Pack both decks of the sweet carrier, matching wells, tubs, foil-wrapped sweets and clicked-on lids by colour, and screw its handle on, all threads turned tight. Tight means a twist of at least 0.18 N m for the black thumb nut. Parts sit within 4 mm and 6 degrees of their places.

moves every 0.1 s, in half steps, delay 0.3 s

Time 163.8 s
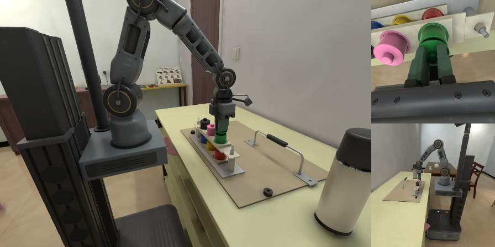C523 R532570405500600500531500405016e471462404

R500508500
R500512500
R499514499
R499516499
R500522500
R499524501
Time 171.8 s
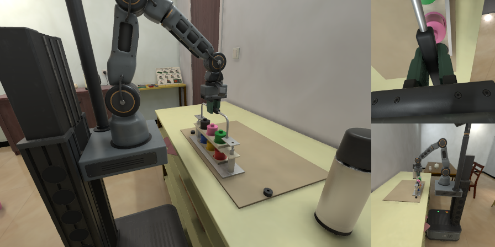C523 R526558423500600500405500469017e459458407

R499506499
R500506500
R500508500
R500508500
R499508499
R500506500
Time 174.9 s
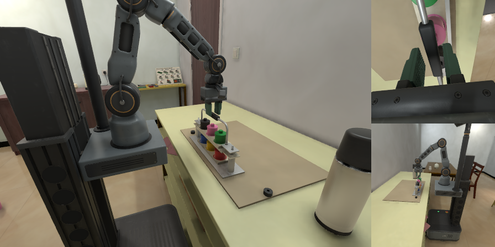C523 R526559422500600500405500469034e460458407

R555492398501468501500
R556496394500462500500
R558498392500460500500
R559504391500458500500
R558514392499456501500
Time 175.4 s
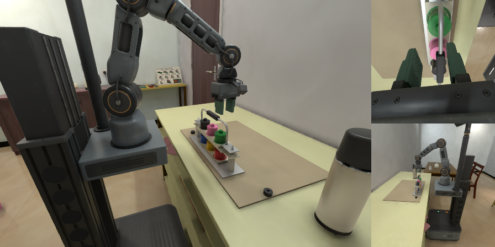C523 R536553404499600502412500453039e464459403

R556532397499456501500
R554548402500458500500
R547570412500462500500
R539588427500466500500
R530606445499470501500
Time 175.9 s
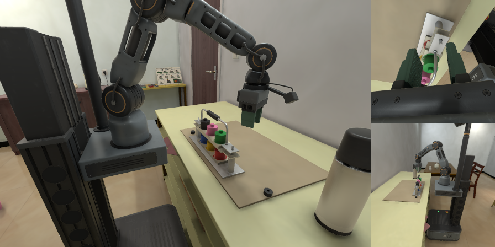C523 R551555377498600502436500423039e479466394

R522614463499476501500
R512612478499486499500
R505600489
R503574497
R503550500500500500500
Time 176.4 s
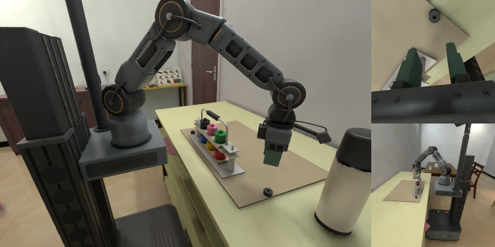C523 R560578359496600502461500408039e496481383

R501524501
R499510501
hold
hold
R500514500
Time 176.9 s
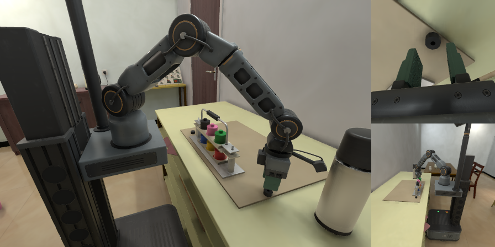C523 R561596357497600501463500407039e503491380

R500528500
R500536500
R501530499
R500524500
R500516500500500500481
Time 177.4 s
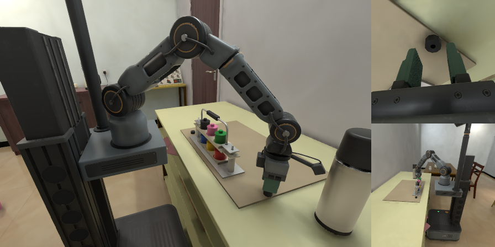C523 R561599358497600501463500407039e504492379

R500510500
hold
R500502500
hold
hold
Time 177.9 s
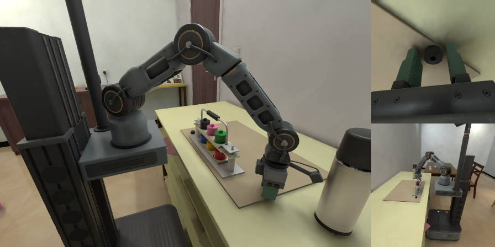C523 R561604358497600501463500407039e506496378

hold
R500500500500500500493
R500500500500500500504
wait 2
R500480500
R499456501500502500500
R497424503500506500500
R495400509500510500500
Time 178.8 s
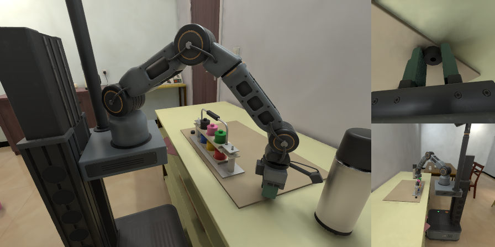C523 R561605357497600501463500407026e506496378

R486384517500512500500
R477384530500514500500
R459404552500516500500
R443430572501516501500
R430464585501514501500
